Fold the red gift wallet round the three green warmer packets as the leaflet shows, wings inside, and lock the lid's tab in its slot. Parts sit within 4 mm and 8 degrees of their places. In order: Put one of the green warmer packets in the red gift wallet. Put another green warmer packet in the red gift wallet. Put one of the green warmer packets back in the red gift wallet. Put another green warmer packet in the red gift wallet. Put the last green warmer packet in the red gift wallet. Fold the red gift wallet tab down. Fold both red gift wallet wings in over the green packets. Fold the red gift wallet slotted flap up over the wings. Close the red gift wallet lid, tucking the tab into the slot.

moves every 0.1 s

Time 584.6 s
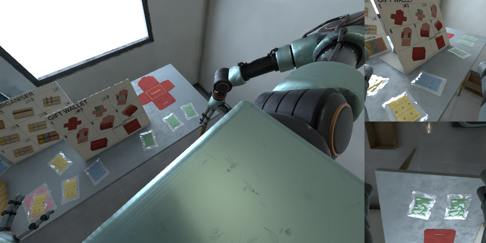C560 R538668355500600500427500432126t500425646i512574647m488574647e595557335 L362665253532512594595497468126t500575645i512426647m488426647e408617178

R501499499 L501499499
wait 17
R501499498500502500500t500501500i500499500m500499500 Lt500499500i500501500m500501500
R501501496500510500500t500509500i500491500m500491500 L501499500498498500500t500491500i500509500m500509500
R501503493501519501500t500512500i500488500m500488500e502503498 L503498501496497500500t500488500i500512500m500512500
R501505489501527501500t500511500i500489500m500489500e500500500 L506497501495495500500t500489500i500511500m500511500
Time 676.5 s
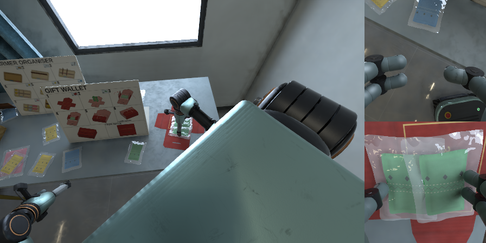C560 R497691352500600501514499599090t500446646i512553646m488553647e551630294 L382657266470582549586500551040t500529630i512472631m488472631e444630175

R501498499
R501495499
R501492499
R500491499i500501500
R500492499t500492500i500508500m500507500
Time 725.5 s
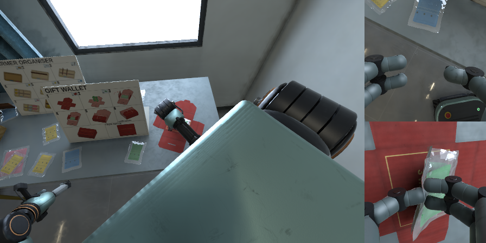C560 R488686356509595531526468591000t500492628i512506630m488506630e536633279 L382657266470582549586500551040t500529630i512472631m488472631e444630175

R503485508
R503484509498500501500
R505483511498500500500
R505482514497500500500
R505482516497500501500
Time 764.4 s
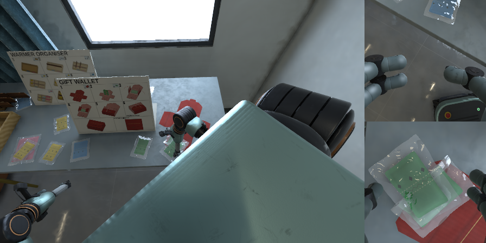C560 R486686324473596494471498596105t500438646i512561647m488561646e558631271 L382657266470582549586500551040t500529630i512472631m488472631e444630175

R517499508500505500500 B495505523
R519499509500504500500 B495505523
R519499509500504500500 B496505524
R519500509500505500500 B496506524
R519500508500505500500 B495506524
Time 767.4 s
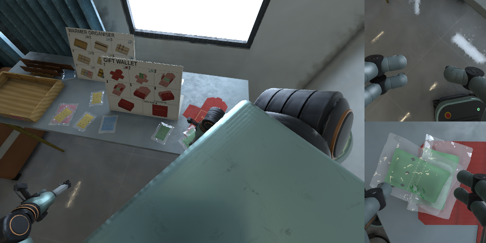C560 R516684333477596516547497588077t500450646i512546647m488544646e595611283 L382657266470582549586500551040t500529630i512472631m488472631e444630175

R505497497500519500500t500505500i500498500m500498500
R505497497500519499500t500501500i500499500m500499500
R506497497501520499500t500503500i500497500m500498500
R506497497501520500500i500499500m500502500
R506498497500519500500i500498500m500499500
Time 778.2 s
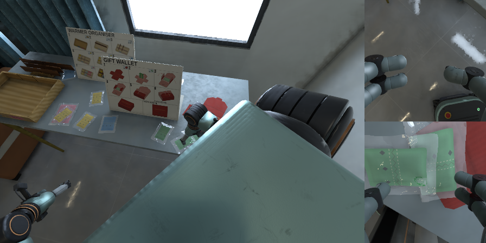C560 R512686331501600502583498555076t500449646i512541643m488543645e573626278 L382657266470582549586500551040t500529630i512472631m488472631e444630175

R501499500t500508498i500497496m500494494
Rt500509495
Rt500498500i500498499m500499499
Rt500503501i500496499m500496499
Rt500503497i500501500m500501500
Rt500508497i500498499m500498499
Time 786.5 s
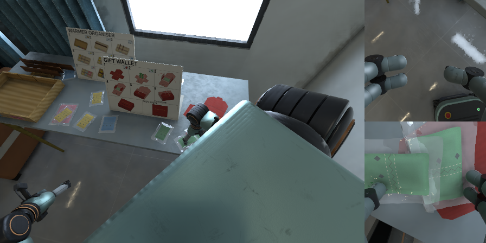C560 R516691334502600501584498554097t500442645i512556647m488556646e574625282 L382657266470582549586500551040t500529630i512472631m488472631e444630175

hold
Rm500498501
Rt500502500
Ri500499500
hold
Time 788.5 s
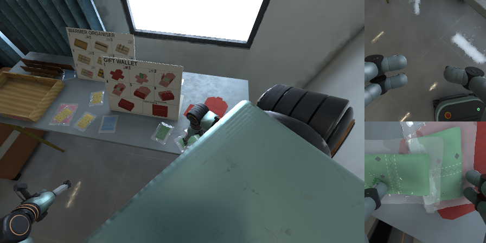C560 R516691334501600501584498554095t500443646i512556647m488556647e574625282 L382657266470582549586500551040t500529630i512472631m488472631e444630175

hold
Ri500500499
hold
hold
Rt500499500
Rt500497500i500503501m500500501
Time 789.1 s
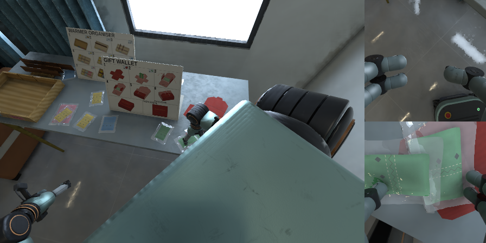C560 R516691334501600501584498554096t500443646i512556646m488556647e574625282 L382657266470582549586500551040t500529630i512472631m488472631e444630175

R501503499500500500500t500496500m500501501
R501502499500501500500t500494500i500506501m500504501
R500502499t500493500
Rt500492499i500508499m500505500
R499503500500501501500t500491499i500507499m500505500
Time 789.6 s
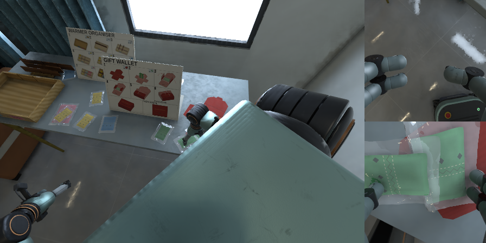C560 R515691334501600501585498553106t500438646i512562647m488561647e574625281 L382657266470582549586500551040t500529630i512472631m488472631e444630175

Rt500490499i500509499m500507500
R499502500500501500500t500490498i500508499m500507499
R500503499t500491498i500507499m500507499
R500502500499501501500t500494498i500502500m500506499
R500502500t500494499i500501501m500508500
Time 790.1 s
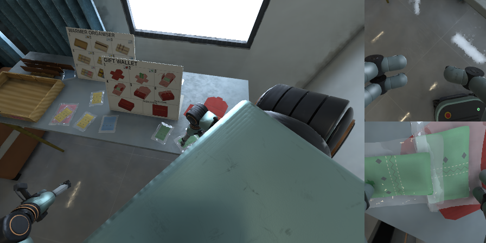C560 R515691334502600501586498551126t500426644i512572646m488569646e573626281 L382657266470582549586500551040t500529630i512472631m488472631e444630175

R500502500500501501500t500496500i500499501m500508500
Ri500501501m500509499
Rt500501502m500502500
R500501500500501501500t500504502m500498500
Rt500505503i500500501m500496501
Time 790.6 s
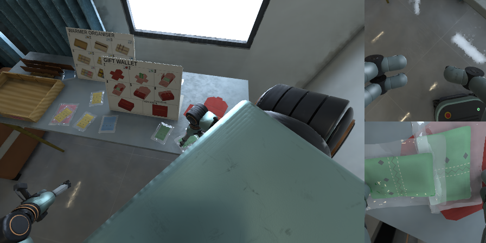C560 R514692334501600501586499550126t500423644i512574646m488576646e573626281 L382657266470582549586500551040t500529630i512472631m488472631e444630175

R500500500t500506503m500496501
R500496500m500496501
R500491500t500505502i500498501
R500488500i500498500m500499500
R501487499t500500499
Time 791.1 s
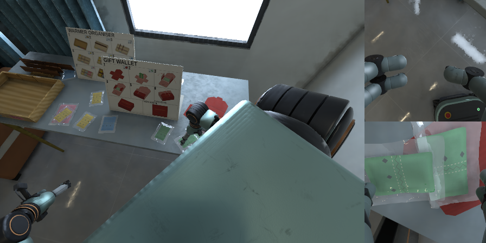C560 R514688334501600501587499550126t500429647i512573647m488573647e574625282 L382657266470582549586500551040t500529630i512472631m488472631e444630175

R501487499t500498499
R500488499t500497499
hold
hold
R501499500
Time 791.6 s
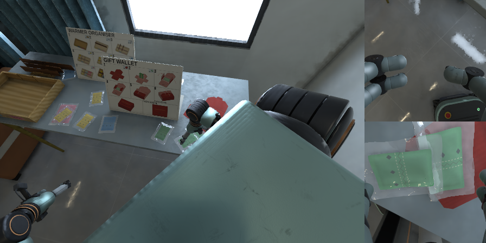C560 R514685334501600501587499550126t500426646i512573647m488573646e575624283 L382657266470582549586500551040t500529630i512472631m488472631e444630175

hold
hold
R501500500500499500500t500505500i500494500m500494500
R502500501501497501500t500512500i500488500m500488500
R502499502501496501500i500488500m500488500
R503499502501496501500t500510500i500489500m500489500
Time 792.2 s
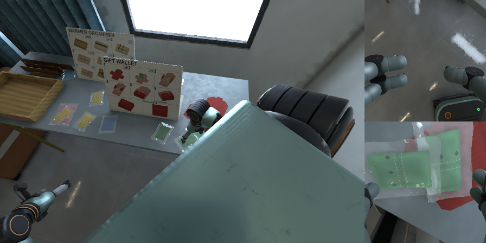C560 R515685334500600501585499553110t500436646i512562647m488562647e577624284 L382657266470582549586500551040t500529630i512472631m488472631e444630175

R503500503501497501500t500507500i500489500m500488500
R503500503501496501500t500506500i500489500m500488500
R504500503502495502500t500505499i500489500m500488500
R504500504502494502500t500506499i500489497m500488496
R505500505502494502500t500507499i500489492m500488491
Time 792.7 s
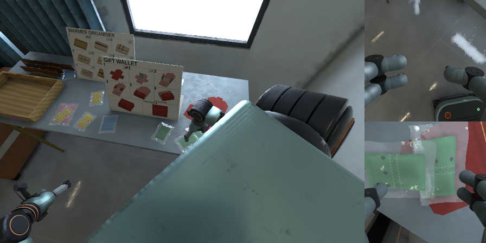C560 R516685337497600504580500560084t500445646i512547646m488546646e581621286 L382657266470582549586500551040t500529630i512472631m488472631e444630175

R505500505502494502500t500509500i500488487m500487486
R505500504502494502500t500509498i500488486m500489487
R504499504502493502500t500510495i500489491m500489492
R504499505502493502500t500509491i500489496m500490497
R505500505502493502500t500510488i500490499m500494499
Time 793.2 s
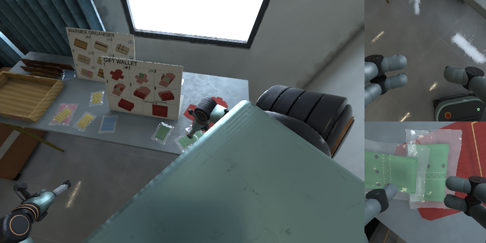C560 R518685339493600507572500569052t500459641i512528631m488527631e586617289 L382657266470582549586500551040t500529630i512472631m488472631e444630175

R505500505502494502500t500511488i500494499m500494499
R505500505502494502500t500510493i500494500m500495500
R505500505502494502500t500508497i500497500
R505500505502494502500t500506499
R504500504502494502500t500505500
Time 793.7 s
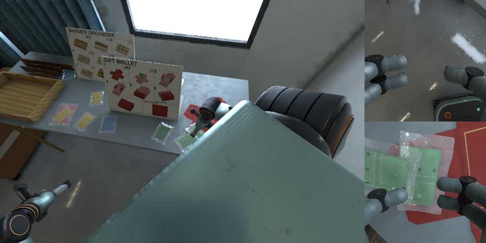C560 R521686343489599509564500576030t500473630i512520631m488520631e591612293 L382657266470582549586500551040t500529630i512472631m488472631e444630175

R504500504502494502500t500504499m500499499
R504500504502494502500t500505499i500498499m500498499
R504500504502494502500t500501500i500499500m500499500
R504499504501495502500t500502499i500497499m500498499
R503499503501496501500t500501500i500501500m500501500
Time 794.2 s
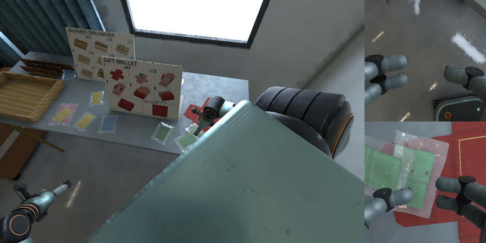C560 R522686345485598510556500583024t500478629i512519630m488519630e595607297 L382657266470582549586500551040t500529630i512472631m488472631e444630175

R502500502501496501500i500501500
R502500501501497501500t500501501
R503499501501497501500
R502499502
hold
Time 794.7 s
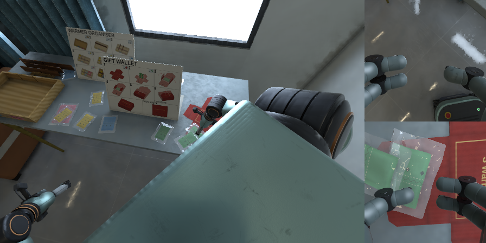C560 R524686346483598511551499586024t500479630i512520630m488520630e597605298 L382657266470582549586500551040t500529630i512472631m488472631e444630175

hold
R500499499
hold
hold
R500499499500499500500
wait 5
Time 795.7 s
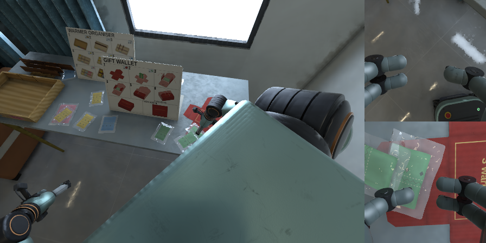C560 R524686347483598511551500586023t500479630i512520630m488520630e597605298 L382657266470582549586500551040t500529630i512472631m488472631e444630175

R500508498
R500517497501499501500
R500519497
R500515498
R500508499
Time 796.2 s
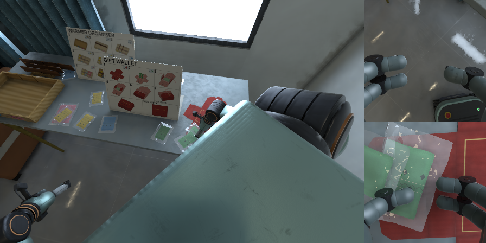C560 R523694346482598511550500587023t500479630i512520630m488520630e593610293 L382657266470582549586500551040t500529630i512472631m488472631e444630175

hold
hold
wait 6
R501501499
R500503500
R500503500
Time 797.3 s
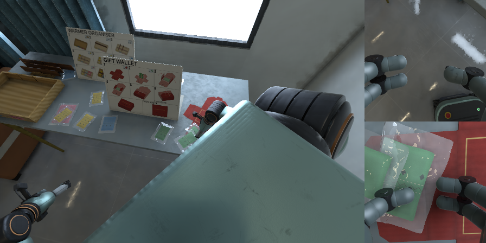C560 R523695346482598511550499587023t500479630i512520630m488520630e592611292 L382657266470582549586500551040t500529630i512472631m488472631e444630175

hold
R500501499m500500501
hold
R500500499t500505500i500495500m500496501
R501500499
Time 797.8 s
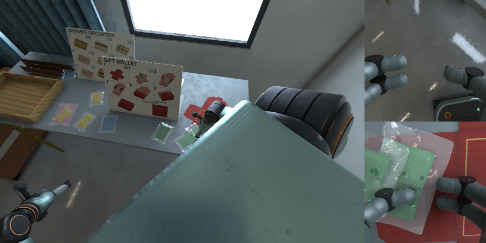C560 R523695346482598511550499587022t500480629i512519630m488519630e592612292 L382657266470582549586500551040t500529630i512472631m488472631e444630175

R501500499499500500500m500495500
Rt500503500i500495500m500495500
R500500500500500500500t500502500i500495500m500495500
Rt500503500i500495500
R500500499t500503500i500495500m500496500
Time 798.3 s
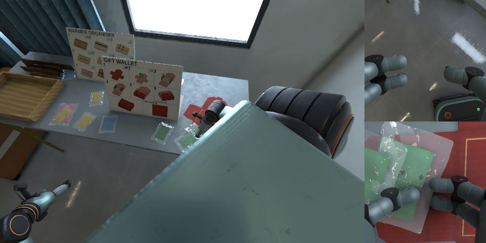C560 R523695346482598511550500587009t500486629i512512630m488513630e592612293 L382657266470582549586500551040t500529630i512472631m488472631e444630175

Rt500503500i500495500m500496500
Rt500504500i500495500m500496500
Rt500504500i500495500m500496501
Rt500504500i500495500m500496500
R500501499t500504500i500495500m500496500
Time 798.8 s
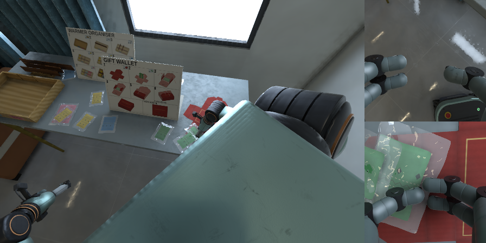C560 R523695346482598511550500587000t500491629i512505631m488509630e592612293 L382657266470582549586500551040t500529630i512472631m488472631e444630175

R500501499t500504500i500495500m500495500
R500500499
Rt500504500m500495500
Rt500505500m500495500
Rt500500499m500494500
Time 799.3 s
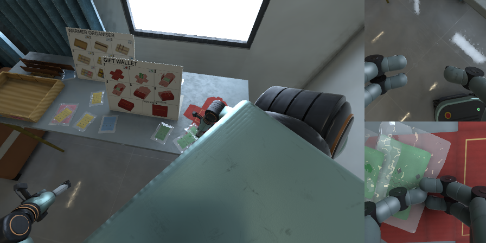C560 R523695346482598511550500587000t500493630i512502632m488506631e592612293 L382657266470582549586500551040t500529630i512472631m488472631e444630175

R501500499t500502498i500497498m500498499
Rt500504497i500495497m500496498
hold
Rm500497498
Ri500497498
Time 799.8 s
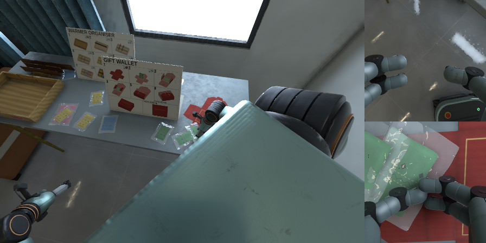C560 R524695346482598511550500587000t500493630i512501631m488505631e592611293 L382657266470582549586500551040t500529630i512472631m488472631e444630175

R501500500
R501500501
hold
hold
hold
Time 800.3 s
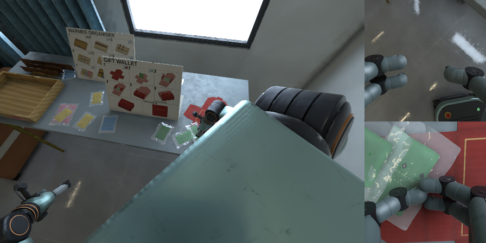C560 R524695346482598511550500587000t500493630i512501631m488505631e592611293 L382657266470582549586500551040t500529630i512472631m488472631e444630175

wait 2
R500501500
hold
R501500499
R501500499
hold
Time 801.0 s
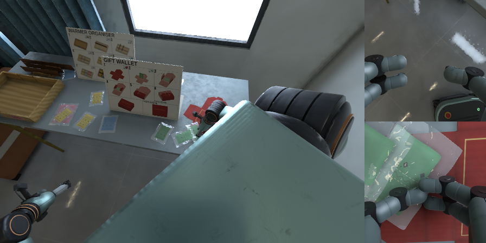C560 R524695347482598511550500587000t500493630i512501631m488505630e592611293 L382657266470582549586500551040t500529630i512472631m488472631e444630175

hold
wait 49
R500499499t500502498i500498498m500499499
Rt500493502i500509503m500508503
R500498499t500479505i500526506m500523506
R500497500t500475506i500532506m500530506
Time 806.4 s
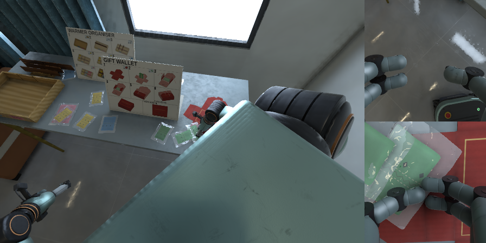C560 R523694346482598511550500587004t500488631i512508633m488510632e592611293 L382657266470582549586500551040t500529630i512472631m488472631e444630175

Rt500471505m500529506
Rt500474503i500519501m500526503
R501502499t500478502i500509500m500521502
R501502499t500483501m500518502
R501498500t500490501m500514502
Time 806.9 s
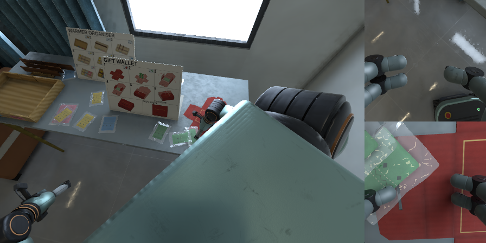C560 R523693347482598511550499587065t500456635i512536637m488540636e593611294 L382657266470582549586500551040t500529630i512472631m488472631e444630175

R501493500t500494501
R499489499500501500500t500501500m500504501
R497487497501503500500t500506499m500493500
R494489494502507501500t500510500m500489500
R490493492503511502500t500510500m500489500
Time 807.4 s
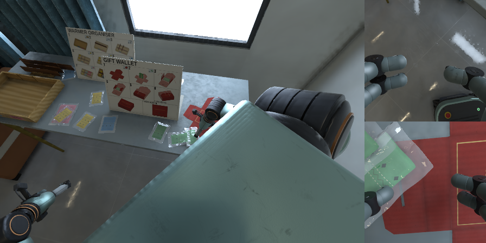C561 R522689346483598513554499584067t500456636i512537637m488543637e595608294 L382657266470582549586500551040t500529630i512472631m488472631e444630175

R486496490504514502500t500508500
R484496489504516502500t500504500
R484496488505516502500
R484496488505517502500
R485496489504516501500
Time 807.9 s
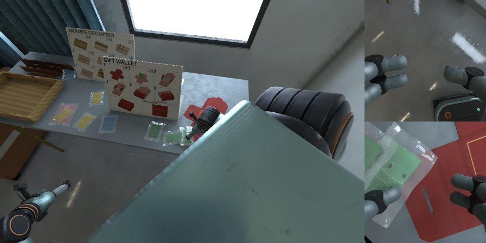C560 R515687341484596525575495566056t500464636i512537637m488537638e587618279 L382657266470582549586500551040t500529630i512472631m488472631e444630175

R486496491504515501500t500499500
R489497493503511501500
R493498494502508501500
Rt500499501
R499499499t500499501
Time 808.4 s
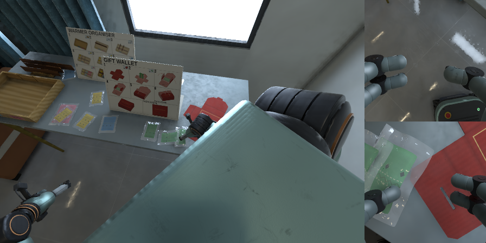C560 R510686338488594532586494551057t500463636i512537637m488537638e577623268 L382657266470582549586500551040t500529630i512472631m488472631e444630175

hold
hold
hold
hold
R501499499
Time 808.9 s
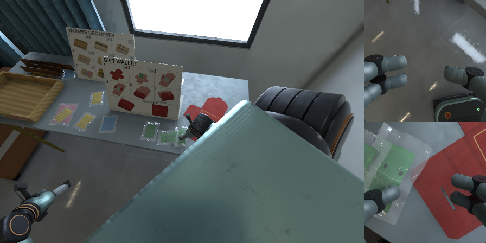C560 R510686338488594531586494551058t500462636i512537637m488537638e577623268 L382657266470582549586500551040t500529630i512472631m488472631e444630175

hold
hold
hold
hold
Rt500499499
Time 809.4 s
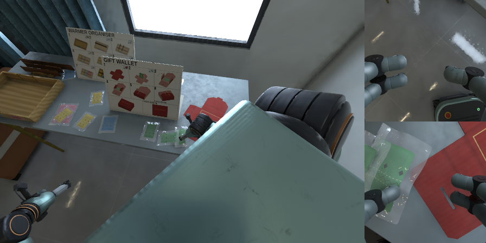C560 R510686338488594532586494551058t500462636i512537637m488537638e577623268 L382657266470582549586500551040t500529630i512472631m488472631e444630175

hold
hold
hold
hold
hold
